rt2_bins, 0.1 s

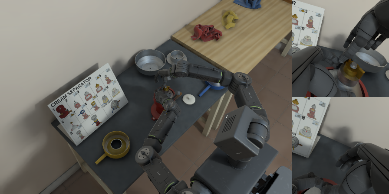R 626 -244 1014, 4 28 -96, 99 -16 0, 42, tips 21 9 105, 20 64 105, 5 64 105, -8 34 55, -18 32 50. L 579 -241 980, 30 -78 -55, -93 -36 0, 49, tips 13 -8 105, 21 -66 105, 8 -74 105, -8 -36 47, -19 -35 43. Base. Camera 25 467 2117, 43 -43 -80, -71 -71 0

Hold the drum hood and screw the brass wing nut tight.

0 129 138 128 128 128 127 170 128 129 128 128 128 128 128 128 128 128 128 128 128 128 128 128 125 131 126 127 127 147 128 130 128 128 126 128 128 127 128 128 128 128 128 128 128 128 128 128
